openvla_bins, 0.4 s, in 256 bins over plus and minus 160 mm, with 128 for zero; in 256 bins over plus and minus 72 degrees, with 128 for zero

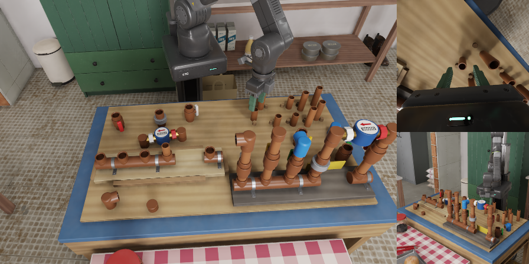R 213 -104 974, 3 67 75, 67 -57 48, 49. Base. Camera 763, -3 -66 -75

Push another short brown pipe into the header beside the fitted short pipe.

128 129 130 128 128 128 114 128 128 128
